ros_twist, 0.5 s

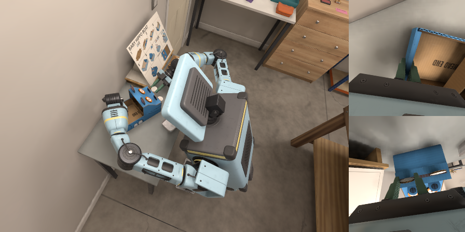R 505 -205 952, 42 73 -54, -87 49 0, 37. L 612 69 906, 0 0 -100, -50 -87 0, 9. Base. Camera 227 457 1881, 8 -49 -87, -93 -36 12

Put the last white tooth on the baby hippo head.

right_twist: {linear: {x: 0.003, y: 0.003, z: 0.005}, angular: {x: 0.09, y: -0.04, z: 0.00}}
right_gripper: {position: 0.033}
left_twist: {linear: {x: 0.000, y: 0.000, z: 0.000}, angular: {x: 0.00, y: 0.00, z: 0.00}}
left_gripper: {position: 0.000}
cmd_vel: {linear: {x: 0.000, y: 0.000}, angular: {z: 0.000}}
